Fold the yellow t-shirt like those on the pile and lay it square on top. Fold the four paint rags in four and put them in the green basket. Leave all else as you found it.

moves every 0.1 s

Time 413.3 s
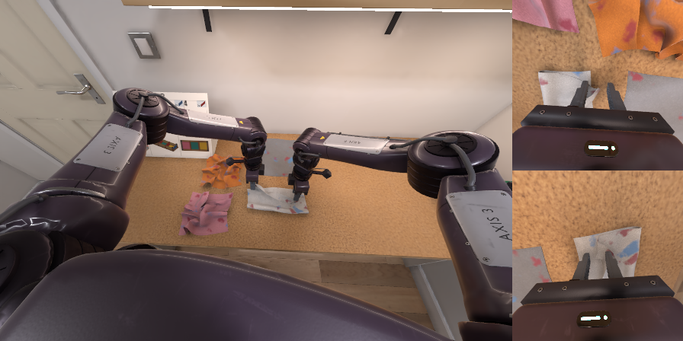C553 R547662339499599486493486401028e584553295 L503661353500600493506507600035e446553329

hold
hold
hold
hold
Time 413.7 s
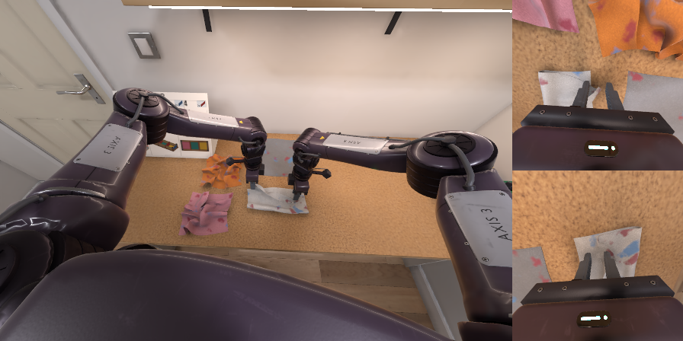C553 R547662339499599486493486401023e583553296 L503661353500600493506507600030e446553329

hold
R501499499500500500495 L500499499500500500494
hold
R500499498
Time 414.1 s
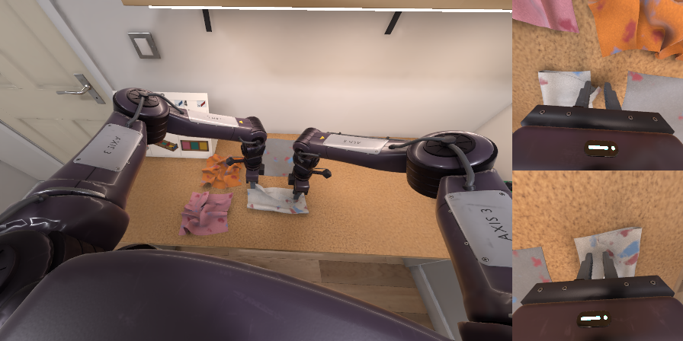C553 R548662339499599486494486401018e583553296 L503661353500600493506507600024e446553329

R500499498500500500495 L500499498500500500494
hold
hold
R500499499500500500496 L500499499500500500494
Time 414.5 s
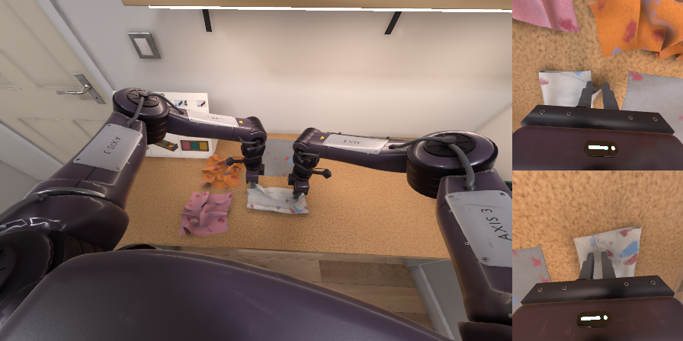C553 R548662339499599486493486401009e583553296 L503661353500600493506507600012e446553329

hold
hold
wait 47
R500499498501500500503 L500499499500500500496
R500499498501500500503
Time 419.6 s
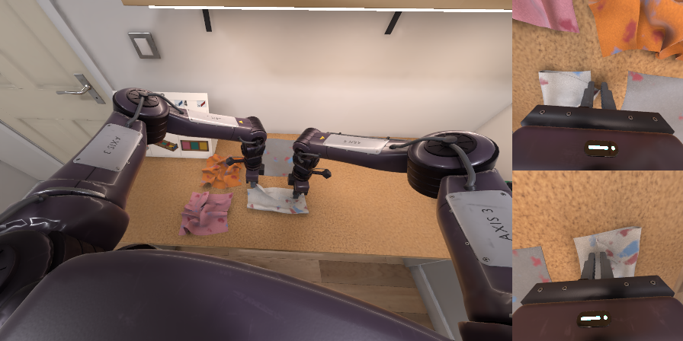C553 R547662339499599487494486401009e584553295 L503661353500600493506507600012e446553329

R501499499500500500503 L500499499501500500496
R501499499500500500503
R500500499500500500496 L500499499500500500500
hold
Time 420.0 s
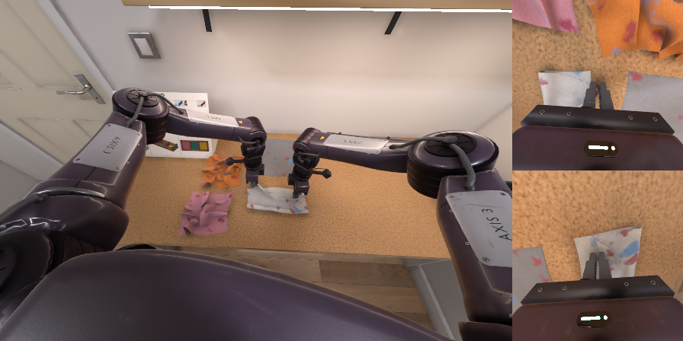C553 R548662339499599486493486401005e583553295 L503661353500600493506507600006e446553329

L500499499500500500497
hold
L500499499500500500506
hold
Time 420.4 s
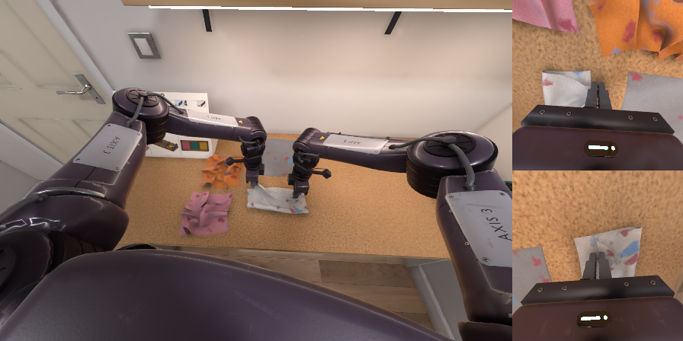C553 R547662339499599486494486401005e583553296 L503661353500600493506507600002e446553329

hold
hold
R500499498500500500495 L500500498500500500495
hold
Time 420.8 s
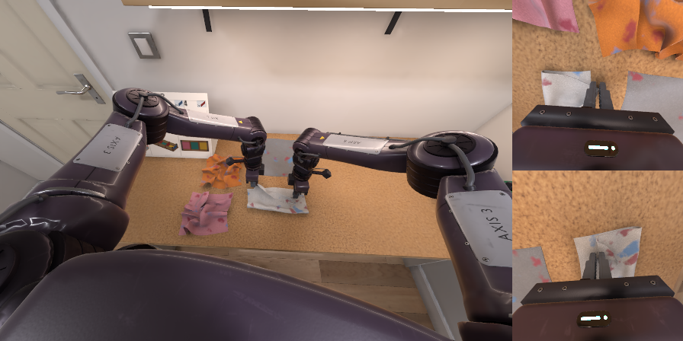C553 R547662339499599486494486401005e583553295 L503661353500600493506507600006e446553329

hold
R501499499
hold
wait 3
R500498499 L500498499
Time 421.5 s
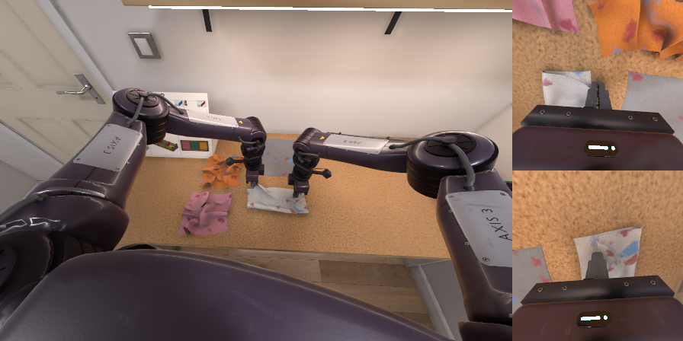C553 R548662339499599486494486401000e583553295 L503661353500600493506507600002e446553329

R501496499501500500500 L499496498
R502493499502500500500 L499493496501500500500
R502491499502500500500 L498491495502500500500
R503489498502500500500 L498489494
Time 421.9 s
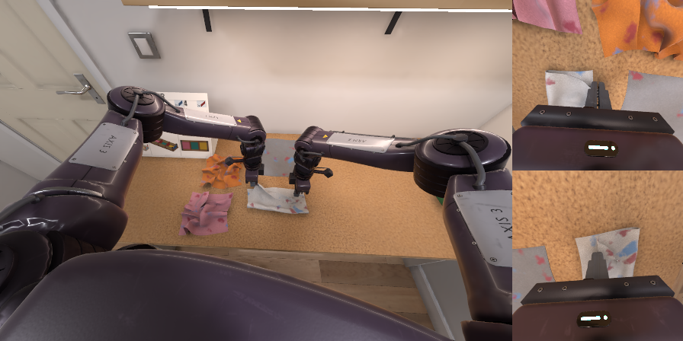C553 R548660339499599488494488401000e585551295 L502659352500600494506506600002e444552329

R504487499503500500500 L497488494501500500500
R504488499503500500500 L498489495
R503490499502500500500 L499491496501500500500
R502493499502500500500 L499494496
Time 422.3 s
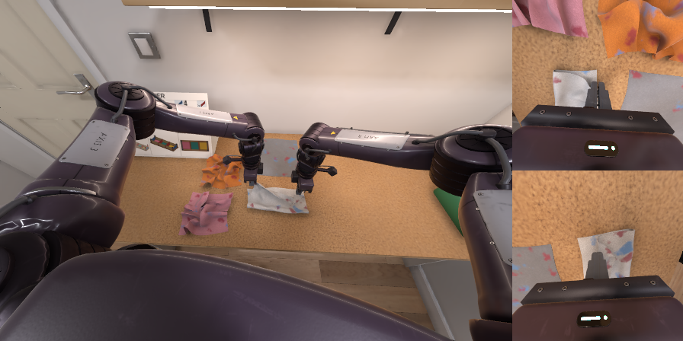C553 R550655339499600492493492401000e590548293 L501654350500600496506504600002e441550329

R501496499 L499496497501500500500
R500498499
hold
hold
hold
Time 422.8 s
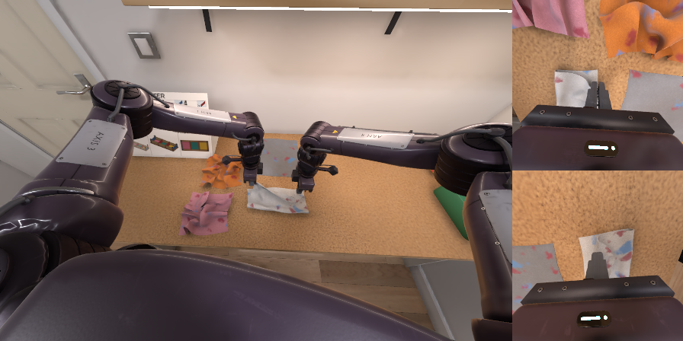C553 R550654340499600493494493400000e590547293 L501653350500600496506504600002e440549328

R500500498499500500500
R500500498498500500510
R500501497497500500507
R499503497496500500509
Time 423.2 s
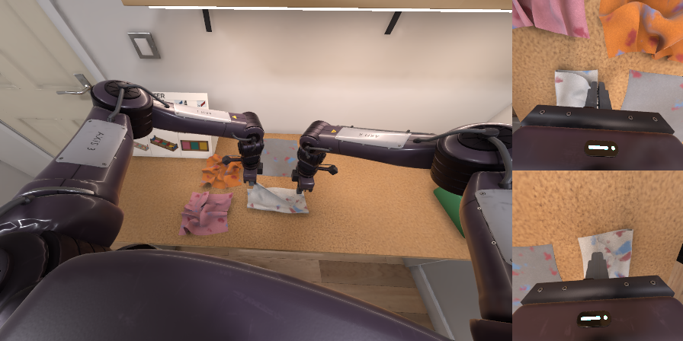C553 R550654339499600490494490401002e589548294 L501653350500600496506504600002e440549328

R499504497495500500500
R498504496493500500504
R498505495491500500500
R498506494491500501506
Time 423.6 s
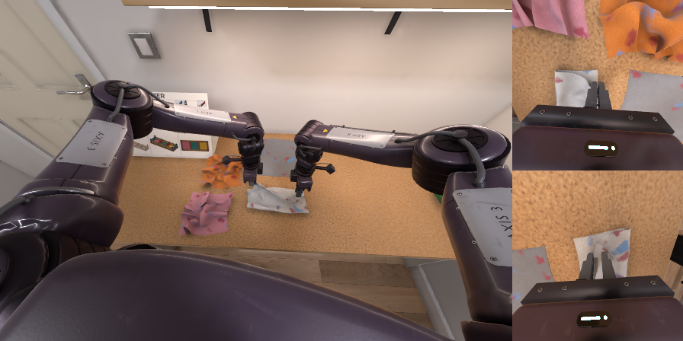C553 R549657338499598480494479402014e582551296 L501653350500600496506504600002e440549328

R498506495491500501500
R499505495491500500504
R499506494491500500500
R498505495492500500503
